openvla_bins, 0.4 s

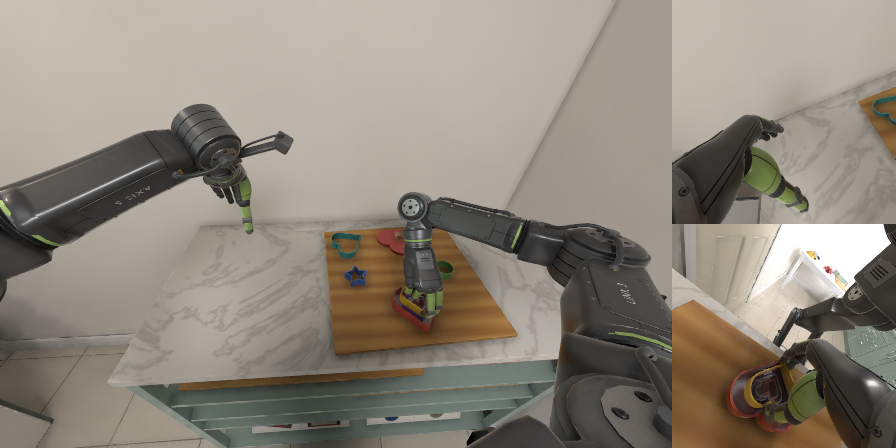R 207 178 588, 2 78 62, 9 62 -78, 63, tips 15 8 125, 24 87 125, 6 85 125, -10 42 56, -22 42 50. L -194 -26 525, 0 78 63, 37 58 -72, 96, tips 15 12 123, 21 -106 124, 4 -106 125, -13 -107 122, -28 -104 102. Base. Camera 583, 0 -78 -63

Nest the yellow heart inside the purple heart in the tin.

128 135 133 128 128 128 127 128 128 128 128 128 128 128 128 128 128 128 128 128 128 128 128 128 128 128 128 128 255 128 128 128 128 128 128 128 128 128 128 128 128 128 128 128 128 128 128
